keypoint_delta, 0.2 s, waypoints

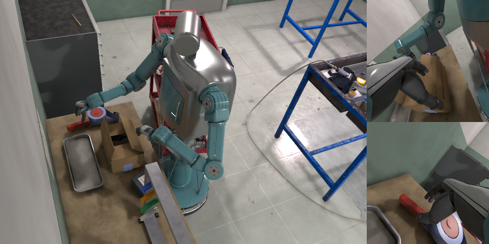R -438 1431 1292, -17 98 -13, -62 0 79, 44, tips 15 17 125, 21 76 125, 4 77 126. L -45 1332 1080, -4 99 16, 72 14 -67, 85, tips 15 3 124, 21 -97 125, 4 -97 125. Base. Camera 1526, 8 73 67, 99 -11 0

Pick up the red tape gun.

R497507501488500504505500504t500500500i500500500m500500500 L500500500503500497497499503t500500500i500500500m500500500
